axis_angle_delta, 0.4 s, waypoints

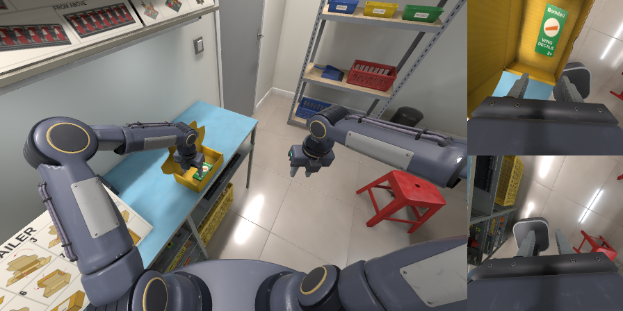R 400 -220 263, 9 0 -100, 0 -100 0, 40. L 514 176 112, 3 4 -100, -28 -96 -5, 64. Base. Head 0 49. Camera 51 0 748, 66 0 -75, 0 -100 0

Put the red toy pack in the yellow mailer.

right position: 0.0 0.0 0.0; rotation: -0.61 -0.79 -0.02 0.1
left position: -11.0 4.3 0.9; rotation: -0.03 0.01 1.00 20.3; gripper: 6.0
base: 0.0 0.0 0.0
head: -0.1 0.0
